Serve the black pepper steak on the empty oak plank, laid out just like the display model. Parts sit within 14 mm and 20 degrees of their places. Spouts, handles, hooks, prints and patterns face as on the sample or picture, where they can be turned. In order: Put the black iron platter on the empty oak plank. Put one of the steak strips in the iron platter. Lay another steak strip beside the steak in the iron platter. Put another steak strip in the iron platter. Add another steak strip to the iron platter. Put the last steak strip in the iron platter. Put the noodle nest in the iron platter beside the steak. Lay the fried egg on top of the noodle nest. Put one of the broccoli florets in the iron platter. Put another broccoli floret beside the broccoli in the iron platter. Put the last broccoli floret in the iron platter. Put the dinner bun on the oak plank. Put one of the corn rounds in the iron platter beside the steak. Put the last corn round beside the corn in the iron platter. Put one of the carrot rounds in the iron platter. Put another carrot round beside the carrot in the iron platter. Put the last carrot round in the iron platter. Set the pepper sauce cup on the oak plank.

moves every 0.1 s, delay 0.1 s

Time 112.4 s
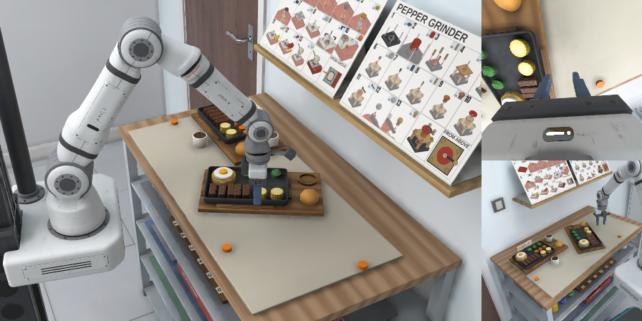C534 R507756581500600501496501400043e440634574

R462513442
R466518448
R471522456
R482523473
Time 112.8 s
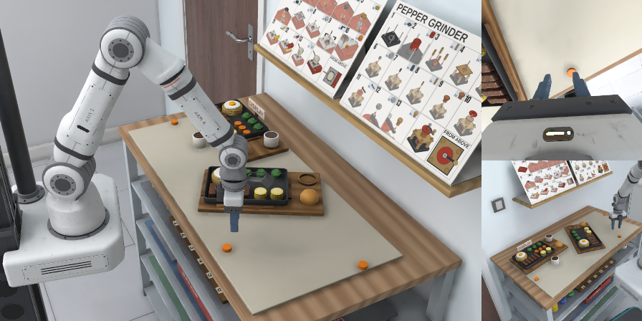C534 R492762559500600501496501400043e433630564

R493520489
R499512499
R500505500499500500500
hold
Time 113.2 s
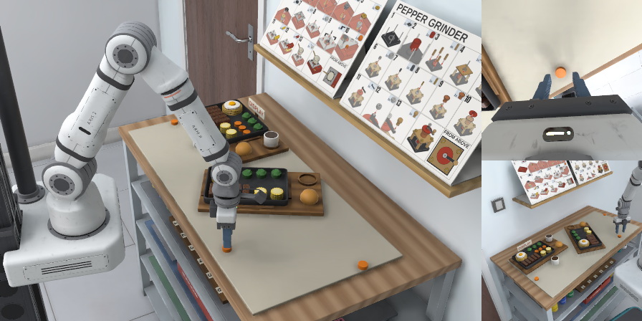C534 R488769554500600501496501400043e436632560

R500500500
hold
hold
R499507501
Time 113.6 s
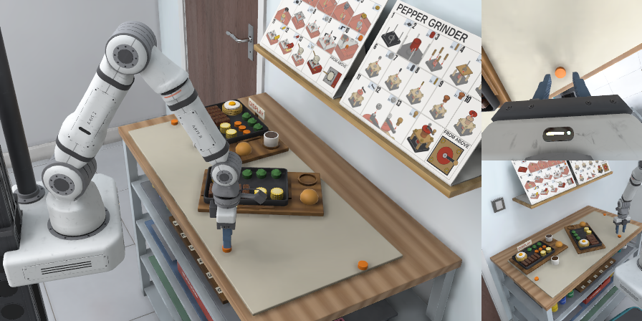C534 R488769554500600500496500400043e437632560

R498515503
R498521502
R499519501500500500480
R499513500
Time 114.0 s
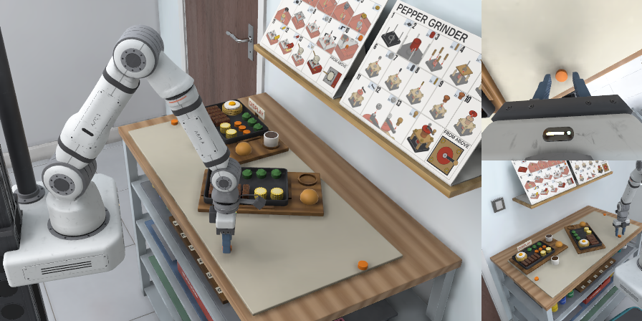C534 R488775555500600500496500400043e441634560

R500506500
hold
hold
hold
